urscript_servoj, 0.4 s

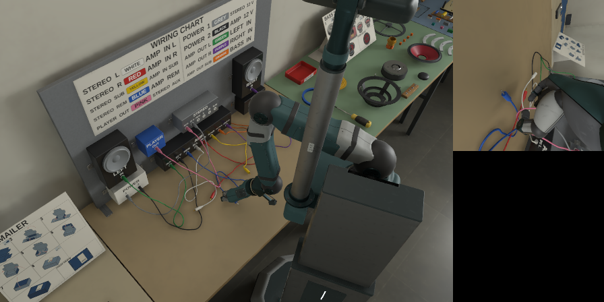R joints -90 69 126 -65 -65, 87 440 51, 55 45 -70, -72 68 -12, 12, tips 17 28 107, 18 66 108, 6 43 74. Torso joints 803. Base. Camera -711 147 1326, 60 23 -77, 36 -93 0
servoj([-1.5656, 1.1984, 2.1944, -1.1338, -1.1382])
rq_move(223)
set_thumb([0.017, 0.028, 0.107])
set_index([0.018, 0.066, 0.108])
set_middle([0.006, 0.043, 0.074])
set_torso([0.803])
set_base([0.000, 0.000, 0.0000])

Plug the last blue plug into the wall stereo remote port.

servoj([-1.5652, 1.2244, 2.1824, -1.1477, -1.1367])
rq_move(222)
set_thumb([0.017, 0.028, 0.106])
set_index([0.017, 0.066, 0.108])
set_middle([0.006, 0.044, 0.074])
set_base([0.000, 0.000, -0.0005])
